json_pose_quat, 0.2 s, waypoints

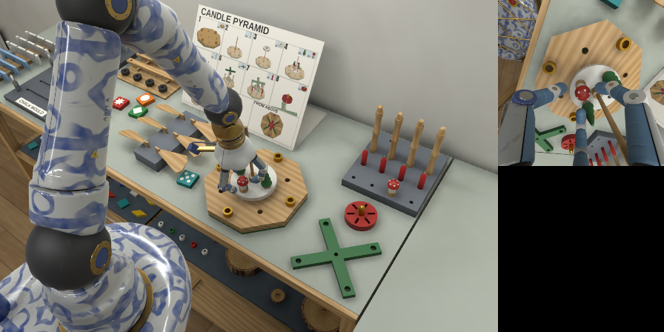R 473 39 98, 15 5 -99, 99 -1 15, 49, tips 0 -33 146, 29 16 146, -28 16 146. Base. Camera -45 -445 879, 52 46 -72, 60 -80 -8
{"arm": {"position": [0.473, 0.039, 0.098], "rotation": [0.036, 0.706, 0.704, 0.071], "gripper": 0.049, "thumb": [0.000, -0.033, 0.146], "index": [0.029, 0.016, 0.146], "middle": [-0.028, 0.016, 0.146]}, "base": [0.000, 0.000, 0.000]}

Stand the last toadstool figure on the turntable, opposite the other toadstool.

{"arm": {"position": [0.469, 0.031, 0.118], "rotation": [0.043, 0.706, 0.704, 0.066], "gripper": 0.048, "thumb": [0.000, -0.032, 0.146], "index": [0.028, 0.016, 0.146], "middle": [-0.029, 0.017, 0.146]}, "base": [0.000, -0.001, 0.000]}
